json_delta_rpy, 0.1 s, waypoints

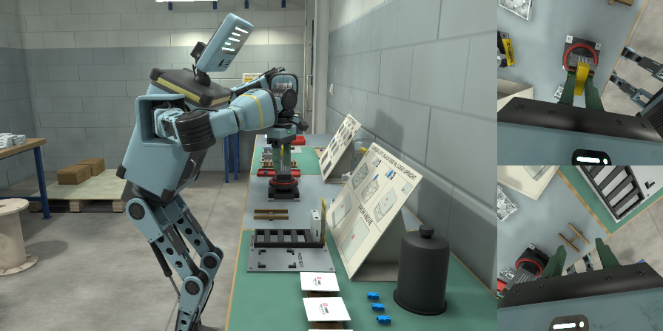R 469 -301 204, 0 0 -100, -35 -94 0, 56. L 440 -28 209, 1 1 -100, -99 -16 -1, 19. Base. Camera 629 -1511 506, -21 95 -24, 98 21 -1

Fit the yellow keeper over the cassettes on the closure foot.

{"right": {"position": {"x": 0.1, "y": 0.0, "z": 0.3}, "rotation": {"roll": 0.0, "pitch": 0.0, "yaw": 0.2}}, "left": {"position": {"x": 0.0, "y": 0.0, "z": -10.0}, "grip": 0.00}, "base": {"forward": -0.4, "left": -0.2, "turn_left": 0.0}}
